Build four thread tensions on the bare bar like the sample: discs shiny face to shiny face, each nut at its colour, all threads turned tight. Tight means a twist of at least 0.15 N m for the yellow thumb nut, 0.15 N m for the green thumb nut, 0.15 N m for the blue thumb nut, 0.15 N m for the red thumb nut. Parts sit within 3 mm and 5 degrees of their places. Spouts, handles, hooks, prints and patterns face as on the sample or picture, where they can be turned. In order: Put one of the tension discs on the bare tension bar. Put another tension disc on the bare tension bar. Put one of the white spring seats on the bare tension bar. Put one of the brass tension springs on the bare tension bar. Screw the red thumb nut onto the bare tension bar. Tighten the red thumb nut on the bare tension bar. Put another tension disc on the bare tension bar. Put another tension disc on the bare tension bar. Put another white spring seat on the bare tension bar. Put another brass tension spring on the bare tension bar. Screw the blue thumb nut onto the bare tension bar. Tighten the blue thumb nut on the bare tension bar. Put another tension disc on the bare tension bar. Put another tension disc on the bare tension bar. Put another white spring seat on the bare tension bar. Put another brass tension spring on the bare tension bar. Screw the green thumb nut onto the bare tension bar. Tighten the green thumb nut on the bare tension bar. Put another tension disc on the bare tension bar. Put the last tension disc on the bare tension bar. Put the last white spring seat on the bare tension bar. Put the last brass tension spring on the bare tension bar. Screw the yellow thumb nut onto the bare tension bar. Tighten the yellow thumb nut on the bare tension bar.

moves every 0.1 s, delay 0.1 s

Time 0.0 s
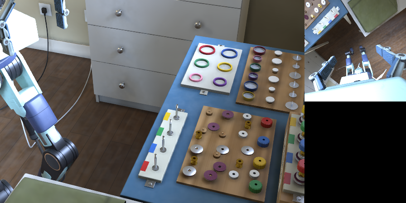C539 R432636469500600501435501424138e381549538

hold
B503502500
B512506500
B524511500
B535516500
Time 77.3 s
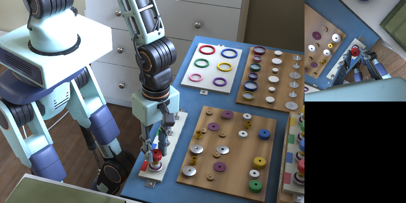C539 R497706451500600500411500454030e465565491

R501501499499542499500
R500501499500531500500
R500501499500526500500
R500501499500525500500
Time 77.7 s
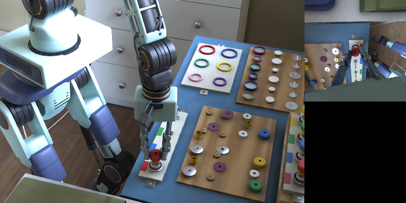C539 R497706451500600500401500514030e469566495

R500501499500525500500
R500501499500526500500
R500501499500525500500
R500501499500525500500
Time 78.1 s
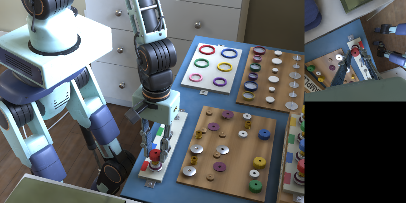C539 R498706451500600500414500550030e472566497

R500501499499526500500
R500501499499525500500
R500500500500491500500
hold
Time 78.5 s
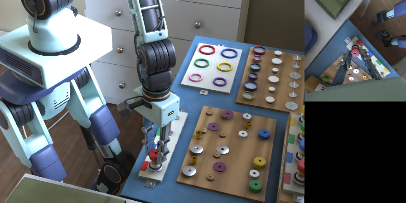C539 R498706451500600500438500578030e475567500

hold
hold
hold
R500500500501505500500
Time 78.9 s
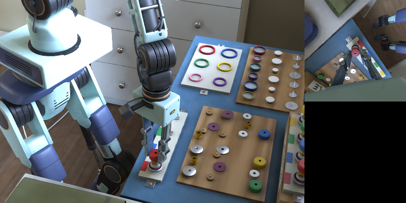C539 R497706451500600500426500567030e474566499

R500500500501510500500
R501500500500509500500
hold
hold
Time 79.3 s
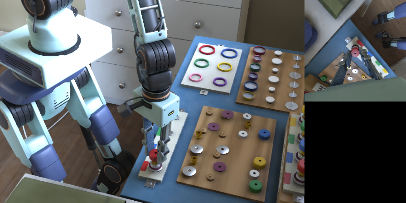C539 R497706451500600500432500573030e474567499

R500500500500501500510
R500500500500501500509
hold
hold
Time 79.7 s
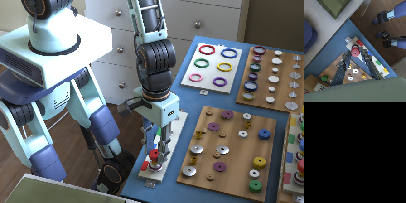C539 R498706451500600500433500574039e474567499

hold
hold
R501497500
R502493500500500500504
R505487502
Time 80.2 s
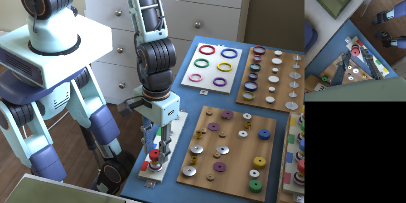C539 R498705451500600500433500574039e474566499

R510485505500498500500
R519488510500488500500
R527494515500477500500
R532500519500468500500
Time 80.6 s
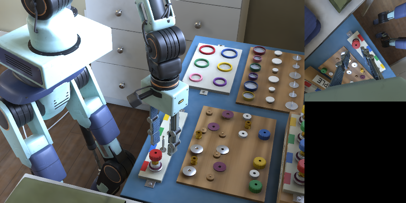C539 R504700454500600500424500565043e473564503

R534506521500461500500
R532511520500457500500
R529515519500454500500
R524516515500455499500
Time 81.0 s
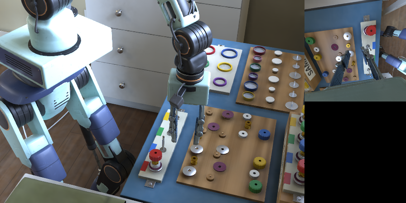C539 R519703462499600500400499510043e477567504

R517515510500458499500
R510511507501463499500
R506506504500471499500
R503503501500483499500
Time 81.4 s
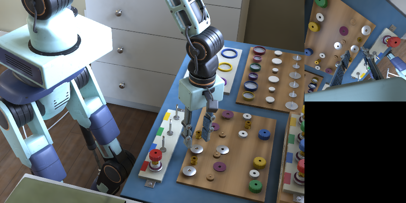C539 R525709466500600501413500451043e480571499

R501502501
hold
hold
hold
hold
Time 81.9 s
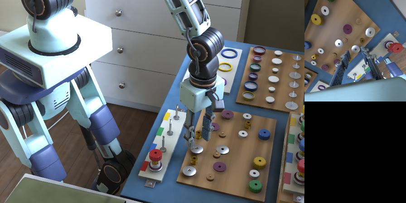C539 R526710467500600501418501443043e480571498

hold
R499502500
R499506499
R499509499
R500510500
R500510501
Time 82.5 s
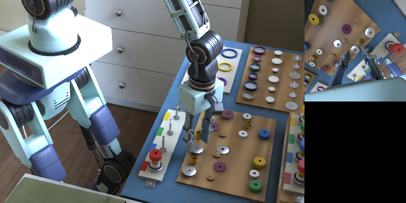C539 R526712466500600501418501443043e481573497

R500508500
R500505500
R500502500
R500501500
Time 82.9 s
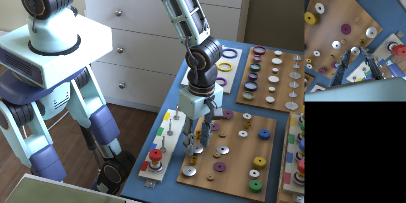C539 R526715467500600501418501443043e483574496

R500501500500500500478
R500500500
hold
hold
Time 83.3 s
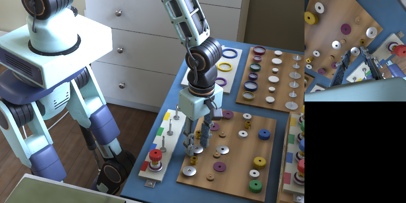C539 R526716467500600501418501443036e483575495

hold
hold
hold
hold
R500495500
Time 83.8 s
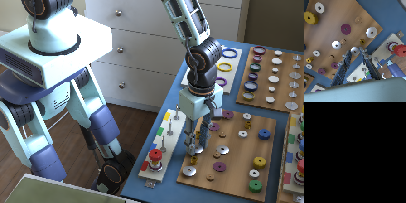C539 R526716467500600501418501443032e483575496

R500488500
R498477500500497500500
R493469500500492501500
R478470500500484501500
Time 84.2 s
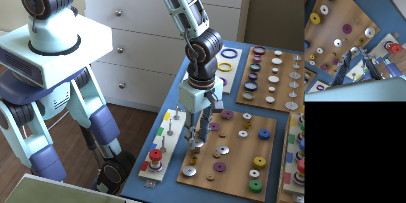C539 R525708467500600501420501440032e480571497

R464477500500478500500
R459489500500474500500
R463500500500473501500
R473505500500475501500
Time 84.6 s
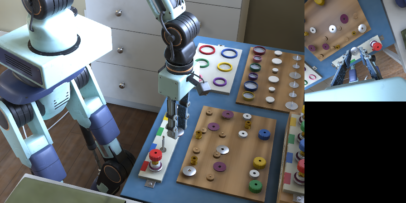C539 R510700467500600500445500416032e466562499

R484504500500480500500
R492502500500489500500
R497501500
R500500500500500501500
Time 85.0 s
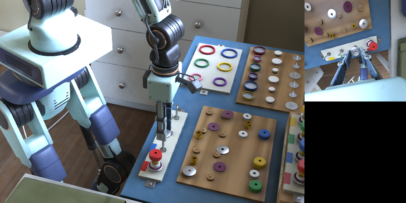C539 R503702467500600500467500406032e461561497

hold
R500500500500500500500
hold
hold
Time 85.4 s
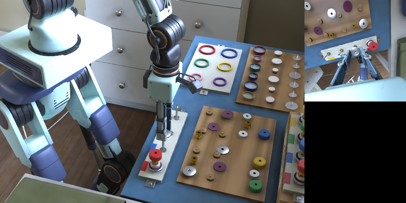C539 R503702468500600500467500406032e462561497

R499502500
R499504501
R499504500
R500504500
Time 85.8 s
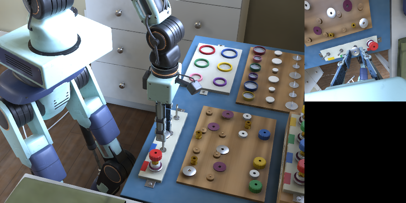C539 R503703468500600500467500406032e462561497

R500504500
R500506500
R500510500
R500514500
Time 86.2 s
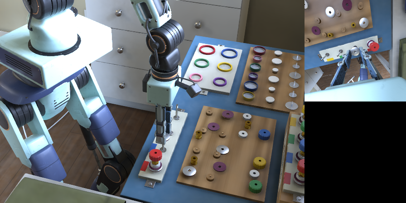C539 R503705468500600500467500406032e463562496

R500519500
R500521500
R500517500
R500512501
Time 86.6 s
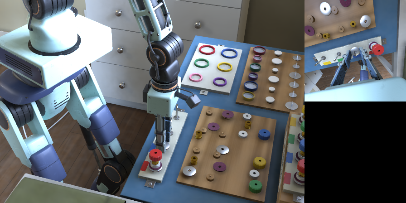C539 R503714468500600501467500406032e468566492

R500506501
hold
hold
R500501500500500500510
hold
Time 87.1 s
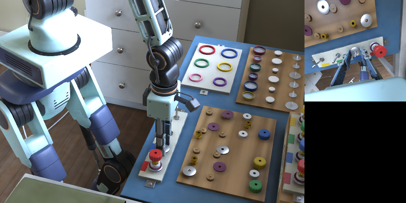C539 R503716468500600500467500406032e470568491

hold
hold
hold
hold
R500494500
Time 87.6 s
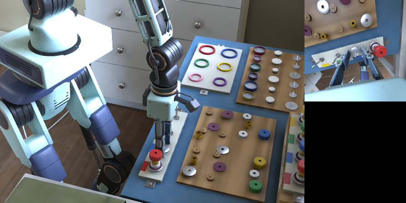C539 R503716468500600500467500406043e470568491

R501486500
R502477499
R505470501
R516471510500499500500
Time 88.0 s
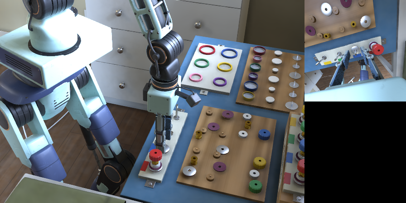C539 R503710468500600500467500406043e466565493

R530479520500498500500
R540491526500497500500
R543502529500497500500
R544511530501496500500
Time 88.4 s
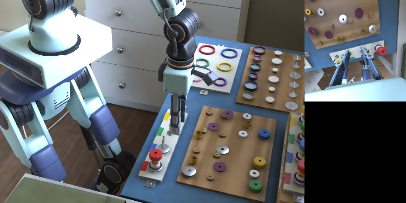C539 R515701474500600500469500405043e467562500

R542515529501495500500
R536517525500495500500
R530516521500496499500
R521512514500496499500
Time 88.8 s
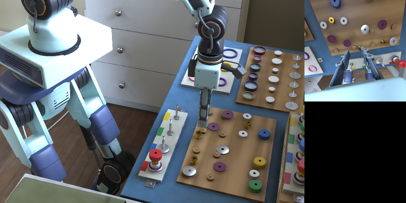C539 R534707486499600500476500403043e481569503

R513507509500497499500
R506503504
R502501501
hold
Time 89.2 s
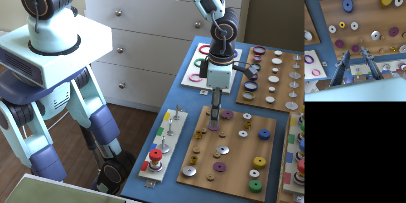C539 R540710491500600500480500402043e486573504

hold
hold
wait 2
R500504499
R500507499
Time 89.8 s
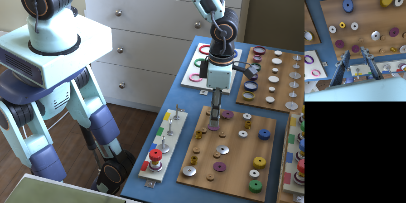C539 R540711491500600500480500402043e486573504

R500510499
R499512500
R499512500
R500509500
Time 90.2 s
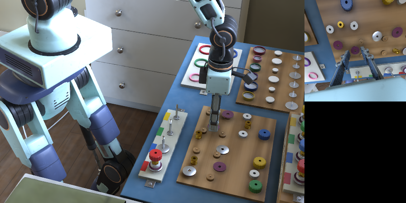C539 R540715490500600500480500402043e488576503

R501505500
R500503500
R500502500
hold
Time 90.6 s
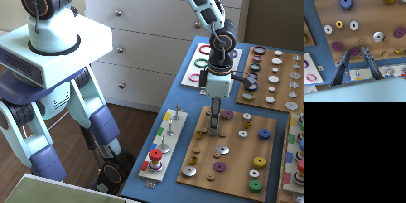C539 R540718490500600500480500402043e489577502

R500500501500499500478
hold
hold
hold
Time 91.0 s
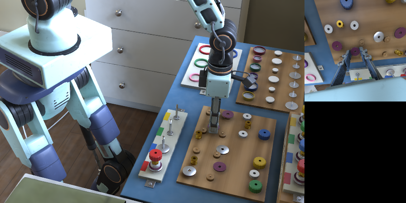C539 R540718490500600500481500402033e489577503

hold
hold
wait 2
R500495500
R499489499
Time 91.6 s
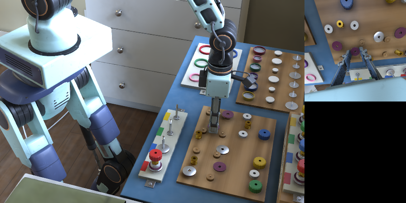C539 R540717491500600500481500402033e489577502

R497480498500501500500
R494473495
R482471488500502500500
R469474480500503500500
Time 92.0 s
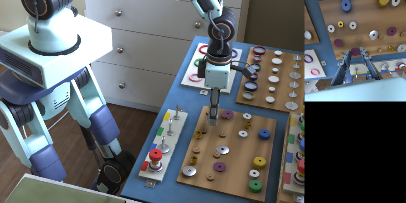C539 R538708489500600500480500402033e484572504

R462480475500503500500
R460487473500504501500
R458494472500504501500
R458500473500504501500
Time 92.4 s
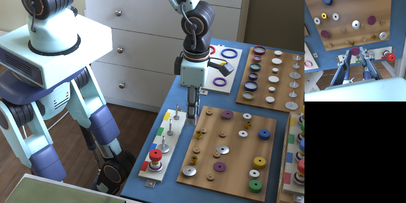C539 R521700478501600500474500403033e471563502

R463503476500504501500
R470505479500504501500
R479504486500503501500
R487503492500502501500
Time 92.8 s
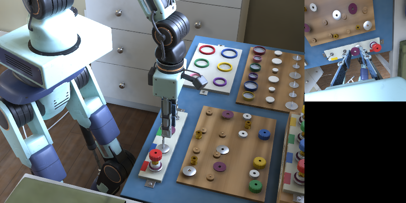C539 R505701469500600501468501405033e463561498

R494501496
hold
R500500499
hold
hold
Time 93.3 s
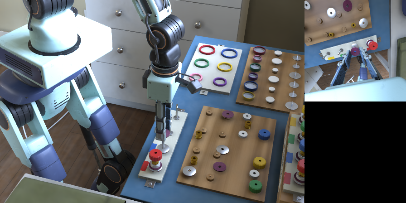C539 R503702468499600500467500406033e462561497

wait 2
R500502500
R500503500
R500503500
R500503500
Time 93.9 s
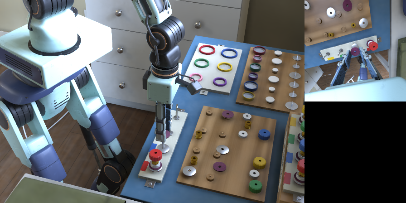C539 R503703468500600501467500406033e462561497

R500504500
R500506500
R500509500
R500513500
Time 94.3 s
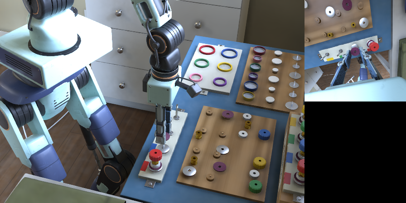C539 R503705467500600500467500406033e463562496

R500517501
R501518500
R500515500
R500511500
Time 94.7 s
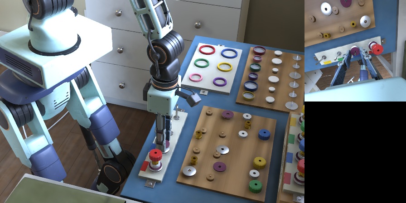C539 R503712468499600501467500406033e467566493

hold
hold
hold
R500500500500500499510
R500500500500500499508
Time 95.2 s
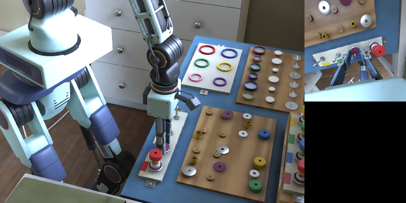C539 R503714468499600500467500406033e469567492

hold
hold
hold
hold
R500495500
